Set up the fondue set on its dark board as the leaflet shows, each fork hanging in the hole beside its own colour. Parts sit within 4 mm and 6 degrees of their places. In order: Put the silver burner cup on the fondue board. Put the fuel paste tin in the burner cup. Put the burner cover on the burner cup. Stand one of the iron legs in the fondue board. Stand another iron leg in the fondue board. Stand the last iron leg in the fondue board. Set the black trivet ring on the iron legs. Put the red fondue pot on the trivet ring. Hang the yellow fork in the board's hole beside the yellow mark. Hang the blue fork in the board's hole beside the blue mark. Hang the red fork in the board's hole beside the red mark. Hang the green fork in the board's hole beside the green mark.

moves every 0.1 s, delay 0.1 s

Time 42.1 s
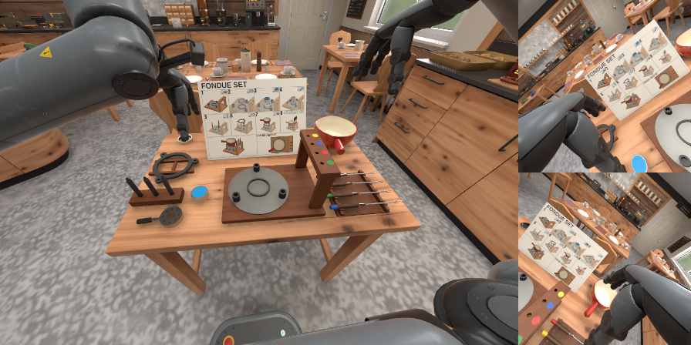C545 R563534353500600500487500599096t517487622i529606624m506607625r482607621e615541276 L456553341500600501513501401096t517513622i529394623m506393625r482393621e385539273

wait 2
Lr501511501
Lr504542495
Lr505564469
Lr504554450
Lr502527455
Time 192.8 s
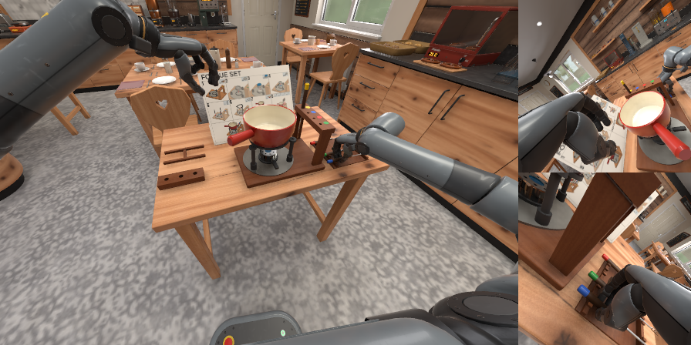C545 R580616381510599504468500595009t517534623i525560625m506560625r487540560e617565273 L463541369523594525437534430026t517475623i525432625m506432624r487460567e388546277

R500488500
R500475500
R499462500500500501500t501508498r500501498
R498454501499500503500
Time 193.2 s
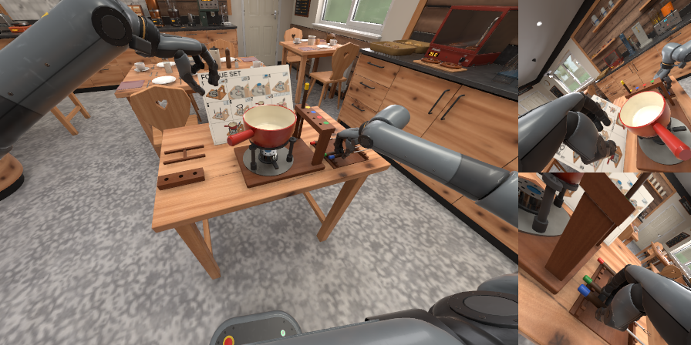C545 R580609381510599504468500595009t517534623i525560625m506559625r487540558e617563273 L463541369523594525437534430026t517475623i525432625m506432624r487460567e387546277

R498448503499501506500
R497448505498501510500r500502499
R497449508497502514500
R496451509497502516500
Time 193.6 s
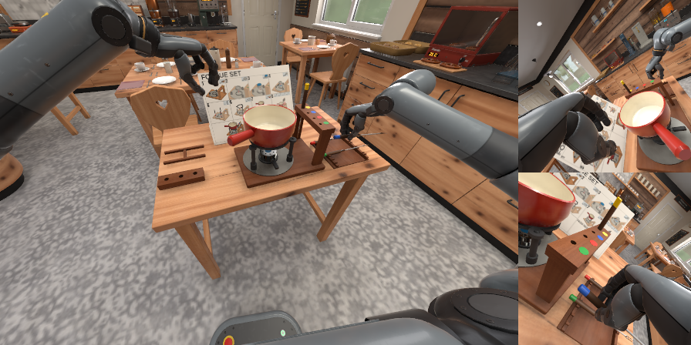C545 R579587383498600501469498595009t517534624i525560625m506559625r486542556e617557275 L463541369523594525437534430026t517475623i525432625m506432624r487460567e388546277

R495457510497502517500
R495461510497502518500
R496466510496502517500
R496469510496503517500
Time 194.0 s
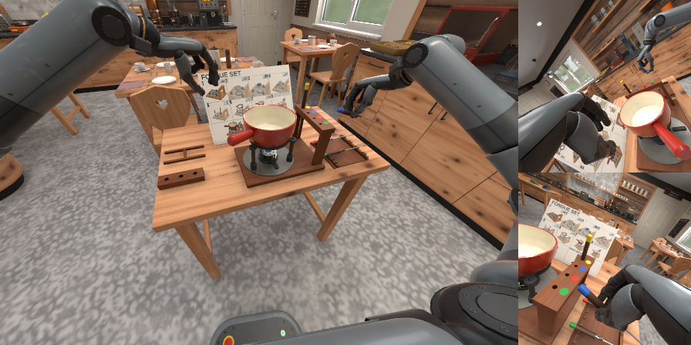C545 R576568387472596497473495596009t517534624i525560625m506559625r486543556e613556282 L463541369523594525437534430026t517475623i525432625m506432624r487460567e388546277

R495472510497503518500
R495475510497503518500
R496476510497503518500e491495513
R495477511497502518500
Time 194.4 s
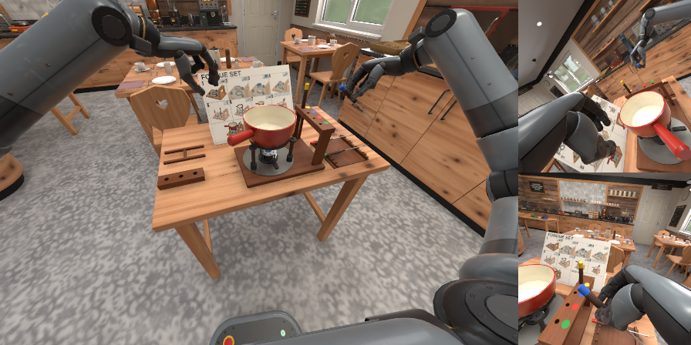C545 R573556391447585493479494598009t517534624i525560625m506559625r486543556e608555289 L463541369523594525437534430026t517475623i525432625m506432624r487460567e387546277

R495477510497502518500
R495478510497503517500
R495478510497503517500
R494478510497503518500
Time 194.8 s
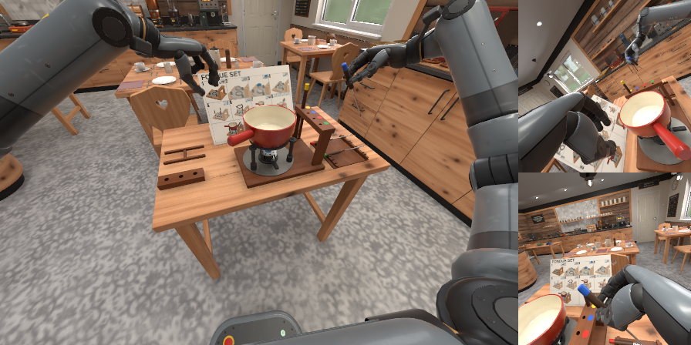C545 R570546396427567492484494599009t517534624i525560625m506559625r486543556e604554294 L463541369523594525437534430026t517475623i525432625m506432624r487460567e387546277

R493478509497503518500
R493479509497502518500
R491479509496502518500
R489481508496503517500
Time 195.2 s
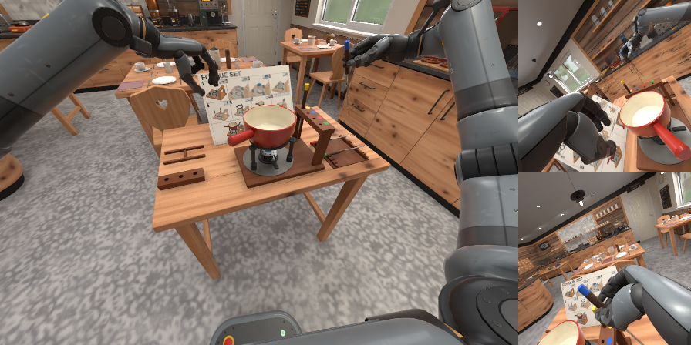C545 R566535400411544492489496599009t517534624i525560625m506559625r486543556e599554298 L463541369523594525437534430026t517475623i525432625m506432624r487460567e387546277

R485482506497503518500
R480485505497502518500
R471490501497502515500
R464497497498502512500e507519492
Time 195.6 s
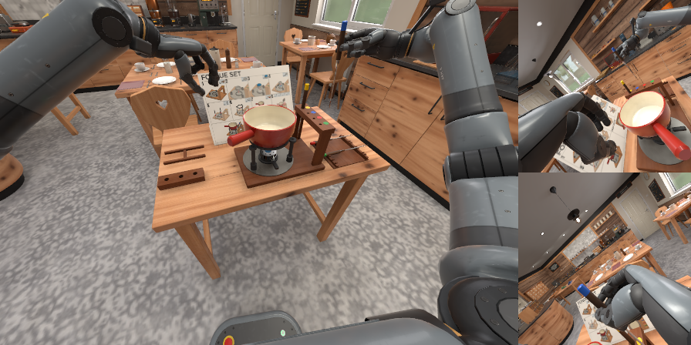C545 R558527403402519494493499600009t517534624i525560625m506559625r486543556e597557300 L463541369523594525437534430026t517475623i525432625m506432624r487460567e387546277

R469503494499501507500
R478506493
R489503496
hold
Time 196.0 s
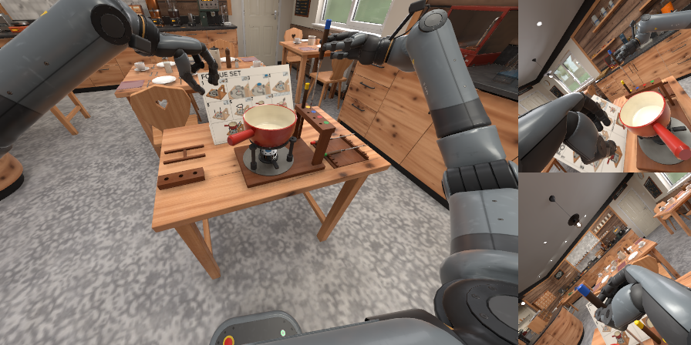C545 R546527401401510495495500600009t517534624i525560625m506559625r486543556e600563297 L463541369523594525437534430026t517475623i525432625m506432624r487460567e388545277

R500500499
hold
hold
hold
R500503503
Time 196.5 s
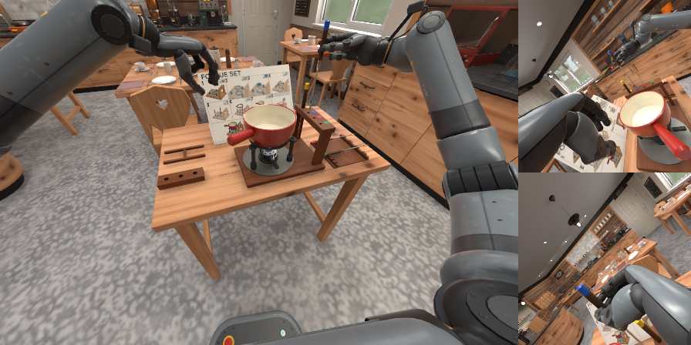C545 R546528400401510495495500600009t517534624i525560625m506559625r486543556e600563297 L463541369523594525437534430026t517475623i525432625m506432624r487460567e388545277

R500505506
R499504504
hold
hold
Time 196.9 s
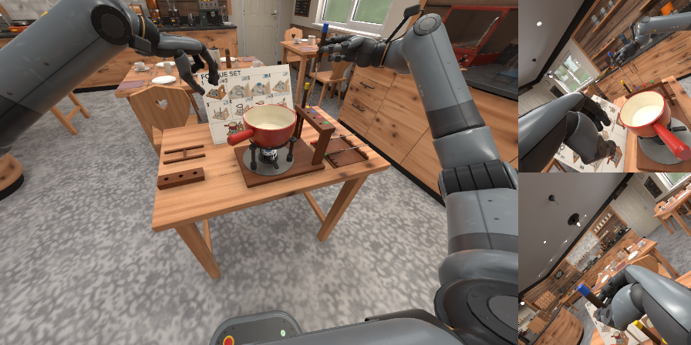C545 R546529402401510495495500600009t517534624i525560625m506559625r486543556e599563298 L463541369523594525437534430026t517475623i525432625m506432624r487460567e388545277

hold
hold
hold
R501504500
R501507500
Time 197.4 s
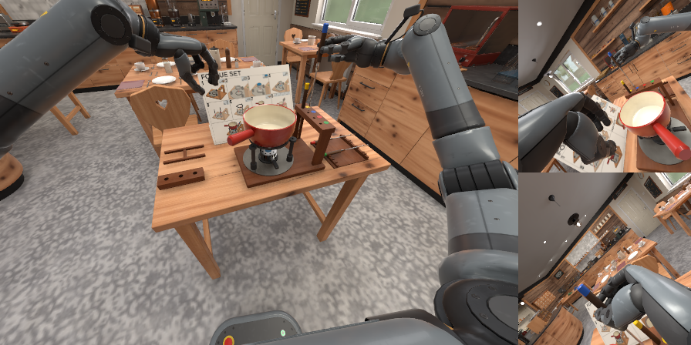C545 R546529402401510495495500600009t517534624i525560625m506559625r486543556e599564298 L463541369523594525437534430026t517475623i525432625m506432624r487460567e388545277

R500509500
R500508500
R500505500
hold
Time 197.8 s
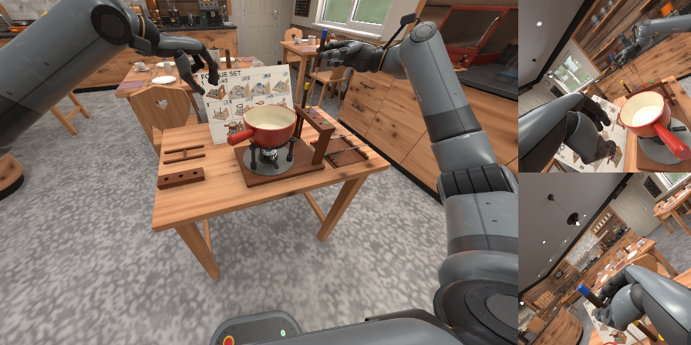C545 R546533402401510495495500600009t517534624i525560625m506559625r486543556e599565297 L463541369523594525437534430026t517475623i525432625m506432624r487460567e388545277

hold
Rt500508498i500495498
hold
hold
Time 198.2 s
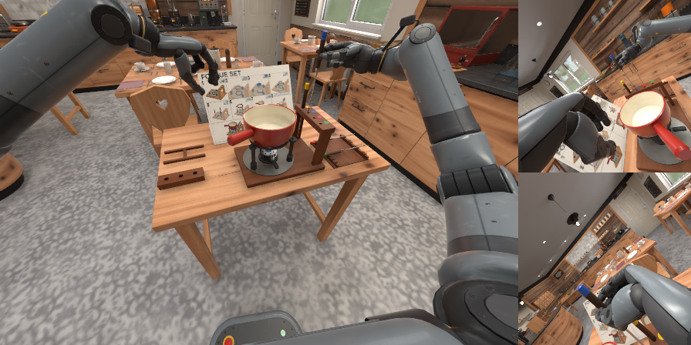C545 R546533402401510495495500600009t517533624i525560624m506559625r486543556e599566297 L463541369523594525437534430026t517475623i525432625m506432624r487460567e388545277

hold
R500509498501500500500
R499520498
R499531498501500500500
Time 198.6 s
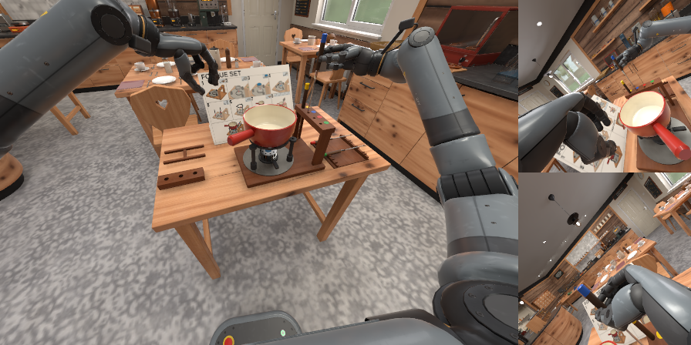C545 R546536402401511495495499600009t516533624i525559624m506559625r486543556e599567297 L463541369523594525437534430026t517475623i525432625m506432624r487460567e388545277

R500536498502500500500
R500538497502500500500
R500538497502500500500
R500538498e499517493
